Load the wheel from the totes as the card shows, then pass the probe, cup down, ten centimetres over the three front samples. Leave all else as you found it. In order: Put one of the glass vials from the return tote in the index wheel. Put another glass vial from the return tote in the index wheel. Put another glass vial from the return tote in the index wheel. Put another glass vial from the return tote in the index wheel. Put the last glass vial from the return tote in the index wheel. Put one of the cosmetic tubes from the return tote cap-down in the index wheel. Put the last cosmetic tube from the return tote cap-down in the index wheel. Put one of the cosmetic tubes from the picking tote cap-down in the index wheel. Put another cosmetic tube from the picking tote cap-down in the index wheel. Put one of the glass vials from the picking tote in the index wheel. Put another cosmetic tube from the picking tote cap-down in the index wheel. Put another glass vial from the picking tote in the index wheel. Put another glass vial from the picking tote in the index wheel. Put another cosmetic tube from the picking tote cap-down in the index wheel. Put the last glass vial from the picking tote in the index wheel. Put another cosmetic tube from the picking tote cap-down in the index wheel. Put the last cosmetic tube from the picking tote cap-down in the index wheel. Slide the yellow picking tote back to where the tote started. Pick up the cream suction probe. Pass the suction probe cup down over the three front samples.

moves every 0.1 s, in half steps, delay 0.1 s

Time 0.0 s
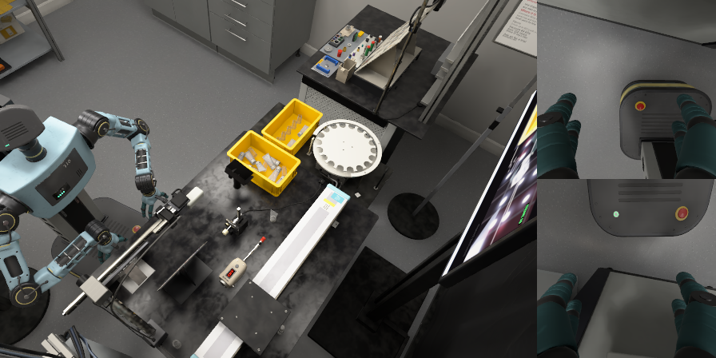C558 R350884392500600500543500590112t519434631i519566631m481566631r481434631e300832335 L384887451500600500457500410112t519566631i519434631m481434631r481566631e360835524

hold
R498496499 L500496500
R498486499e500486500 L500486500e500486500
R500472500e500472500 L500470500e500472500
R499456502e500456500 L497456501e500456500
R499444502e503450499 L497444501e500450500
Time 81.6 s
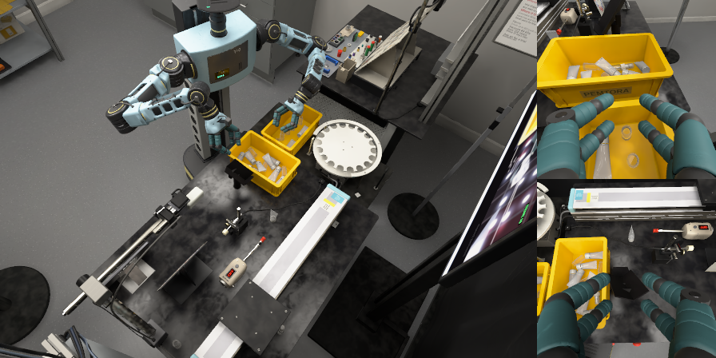C558 R478759448545582465439500421036t519474631i519526631m481526631r481474631e383745466 L528796506444558441427500569028t519522631i519478631m481477631r481523631e570777613

L559500574534500468500
L578502598544500457500
L591504613552500450500
L592508616555500449500
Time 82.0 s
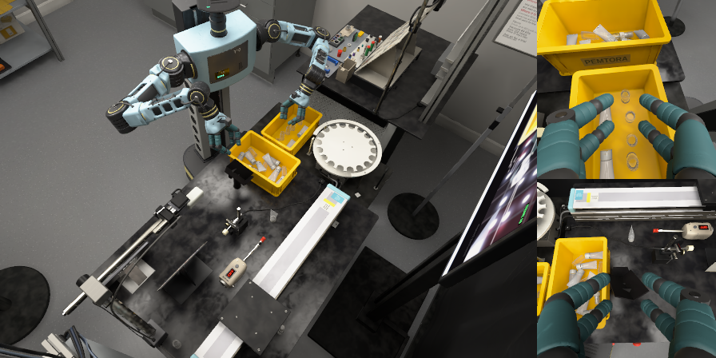C558 R478759448545582465439500421036t519474631i519526631m481526631r481474631e383745466 L541797521460581457427501568029t519522631i519478631m481477631r481523631e573765620

L579520600548500457500
L562534578539500466500
L539554551525500477500
L523568530516500486500
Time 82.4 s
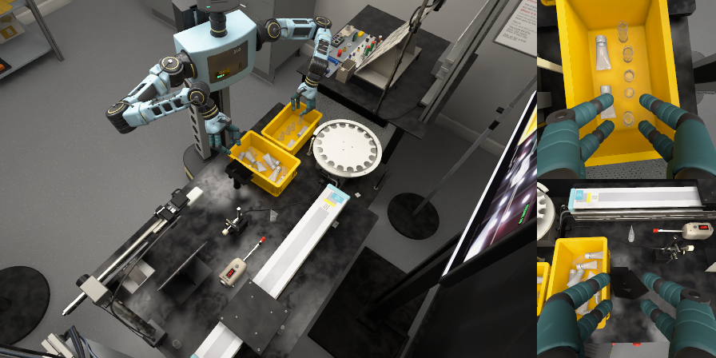C558 R478759448545582465439500421036t519474631i519526631m481526631r481474631e383745466 L552802535478595476427500568029t519522631i519478631m481477631r481523631e573758624

L511570514
L501562507t500496500i500504500m500504500r500496500
L498538504
Lt500496500i500504500r500496500
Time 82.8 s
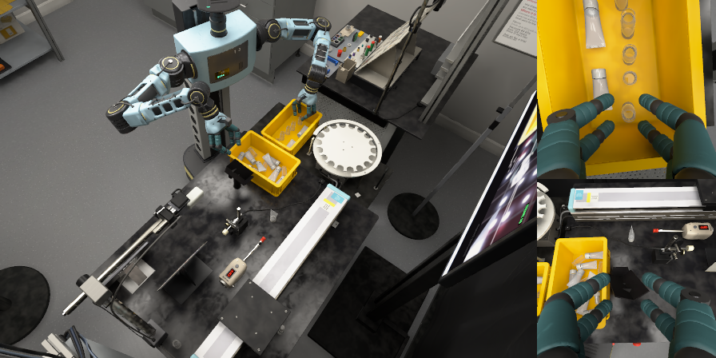C558 R478759448545582465439500421036t519474631i519526631m481526631r481474631e383745466 L554814538482597481427500568024t519520631i519480631m481479631r481520631e572760624

L499504502t500496500i500504500m500504500r500496500
Lt500496500i500504500m500504500r500496500
Lt500496500i500504500m500504500r500496500
Lt500496500i500504500m500504500r500496500
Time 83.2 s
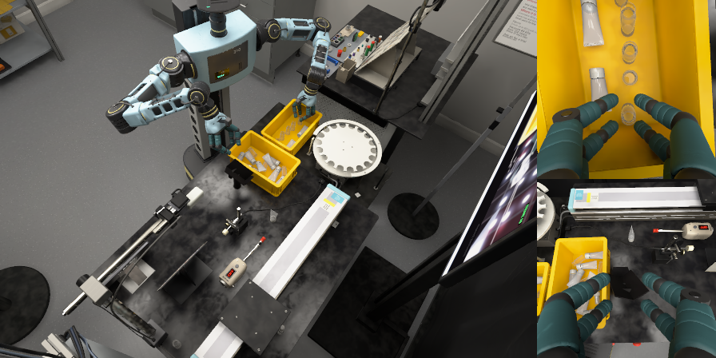C558 R478759448545582465439500421036t519474631i519526631m481526631r481474631e383745466 L554815538482597481427500568015t519515631i519484631m481484631r481516631e572760624

Lt500496500i500504500m500504500r500496500
Lt500496500i500504500m500504500r500496500
Lt500496500i500504500m500504500r500496500
Lt500496500i500504500m500504500r500496500
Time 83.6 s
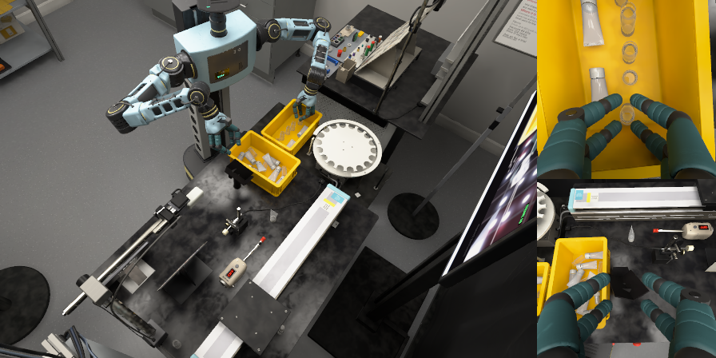C558 R478759448545582465439500421036t519474631i519526631m481526631r481474631e383745466 L554815538482597481427500568007t519511631i519488631m481487631r481512631e572760624

Lt500496500i500504500m500504500r500496500
Lt500496500i500504500m500504500r500501500
Lt500496500i500504500m500504500
Li500504500m500502500r500502500
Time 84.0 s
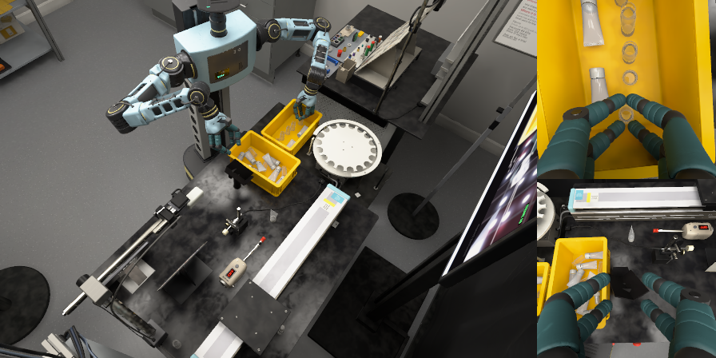C558 R478759448545582465439500421036t519474631i519526631m481526631r481474631e383745466 L554815538482597481427500568000t519506631i519492631m481492631r481511631e572760624

Lt500498498i500504498m500503498r500494498
Lt500498498m500503498
Lt500497498i500505497m500504498r500492498
Li500505498m500503499r500495499
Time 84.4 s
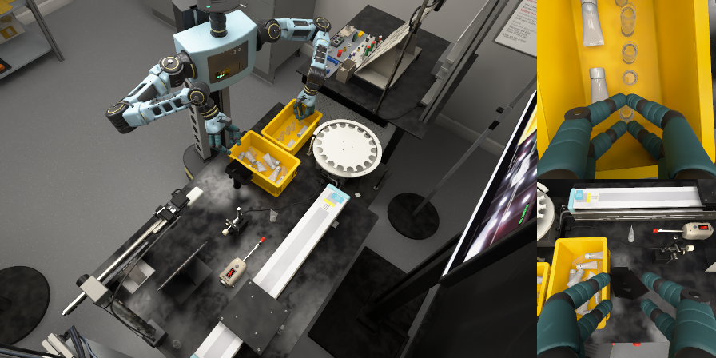C558 R478759448545582465439500421036t519474631i519526631m481526631r481474631e383745466 L554815538482597481427500568000t519506630i519493631m481494630r481508630e572760624

hold
hold
Lm500503499
Lt500499500i500502499m500501500r500499499
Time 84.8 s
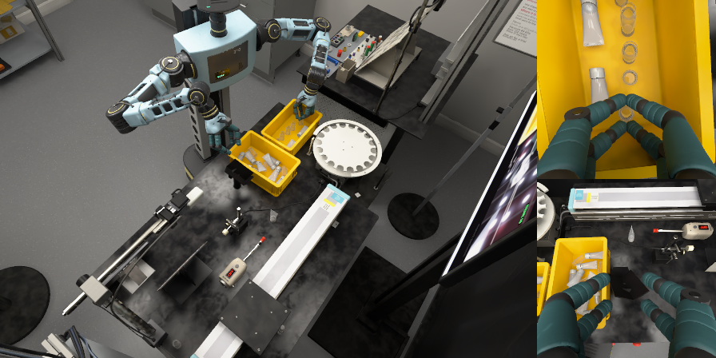C558 R478759448545582465439500421036t519474631i519526631m481526631r481474631e383745466 L554815538482597481427500568000t519506630i519493631m481493630r481507630e572760624

Lt500507501i500494500m500494501r500506500
Lt500514501i500487501m500486501r500514501
Lt500516501i500485501m500485501r500515501
Lt500511499
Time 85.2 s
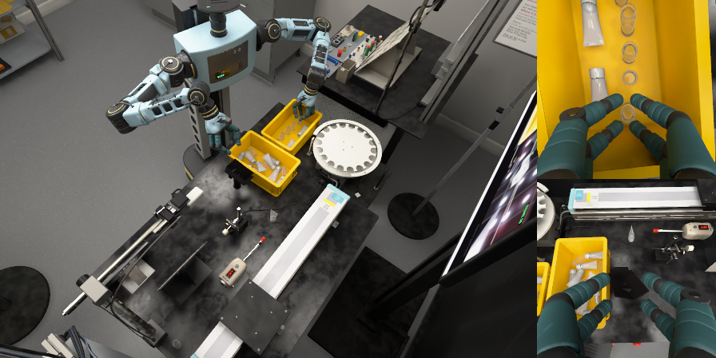C558 R478759448545582465439500421036t519474631i519526631m481526631r481474631e383745466 L554815538482597481427500568013t519515631i519486631m481486631r481514631e572760624

Lt500505500i500494500
hold
hold
L499488502
L499470502
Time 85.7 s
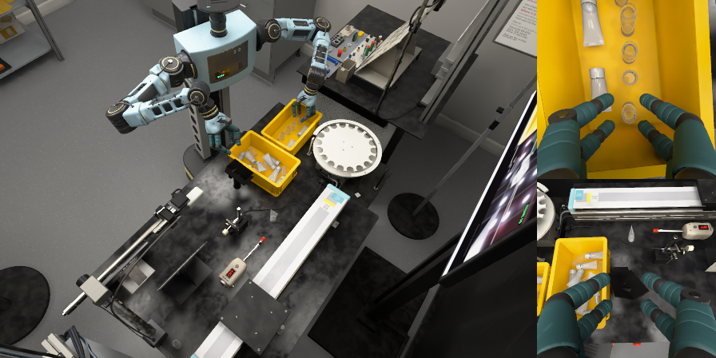C558 R478759448545582465439500421036t519474631i519526631m481526631r481474631e383745466 L554815538482597481427500568029t519523632i519478631m481478631r481522631e572760624

L499448502
L499432502
L499430502
L497436501
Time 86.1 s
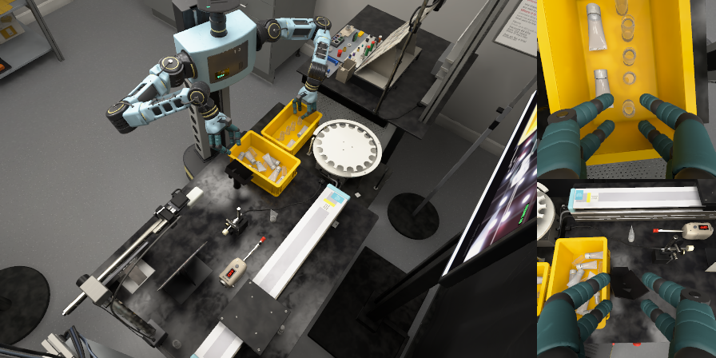C558 R478759448545582465439500421036t519474631i519526631m481526631r481474631e383745466 L554807538482597481427500568029t519523632i519478631m481478631r481523631e573758624

L497456501
L499476502
hold
hold
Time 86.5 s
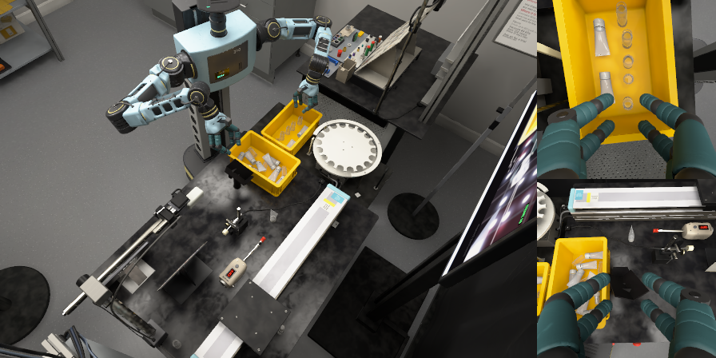C558 R478759448545582465439500421036t519474631i519526631m481526631r481474631e383745466 L554799538482597481427500568029t519523632i519478631m481478631r481523631e573757623

hold
L487502494
L477510488500502500500
L475528487
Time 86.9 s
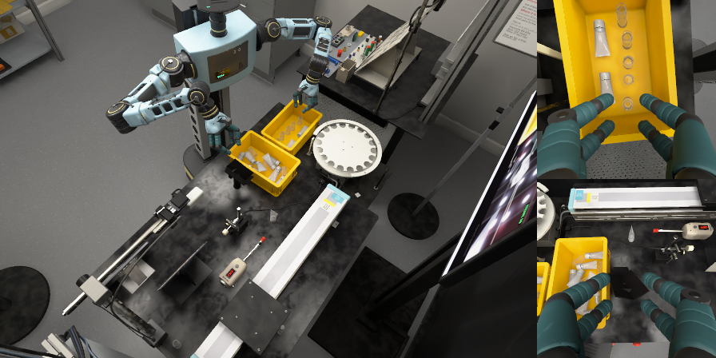C558 R478759448545582465439500421036t519474631i519526631m481526631r481474631e383745466 L553799537482597481427500568029t519523632i519478631m481478631r481523631e573759622

L481546493
L490560497
L496564503
L499558502
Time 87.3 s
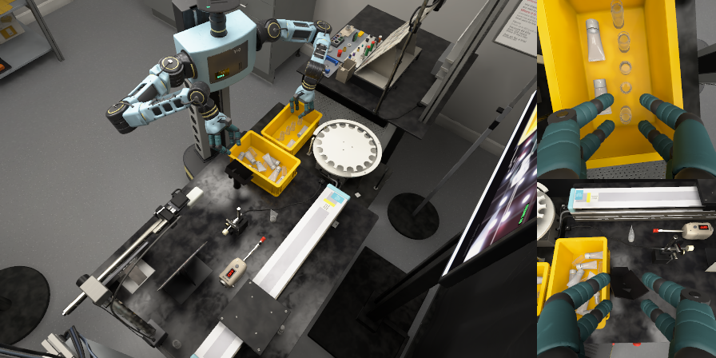C558 R478759448545582465439500421036t519474631i519526631m481526631r481474631e383745466 L551808536482597482428500569029t519523632i519478631m481478631r481523631e573762621

L499546502
L499528502
hold
L499502502
